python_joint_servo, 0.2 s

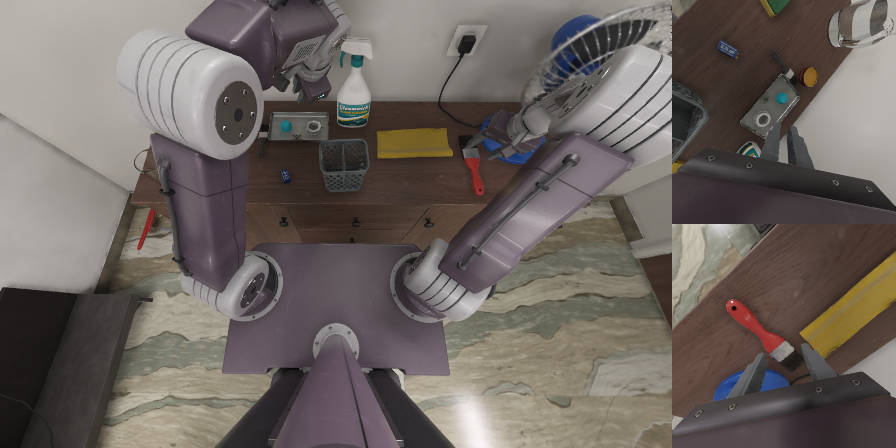R joints 38 28 102 22 35 -28, 450 -417 89, 35 1 -94, 42 90 16, 59. L joints -25 22 90 -34 54 -16, 527 95 207, 46 28 -84, 72 45 54, 14. Torso joints 570. Camera -3 -1 656, 36 0 -93, 1 -100 0
right.servo_j([0.656, 0.492, 1.787, 0.386, 0.615, -0.484])
right.gripper.move(0.059)
left.servo_j([-0.445, 0.381, 1.569, -0.589, 0.945, -0.277])
left.gripper.move(0.014)
torso.move(0.570)

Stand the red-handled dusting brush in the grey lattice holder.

right.servo_j([0.710, 0.474, 1.848, 0.412, 0.598, -0.743])
left.servo_j([-0.337, 0.455, 1.501, -0.597, 0.939, -0.284])
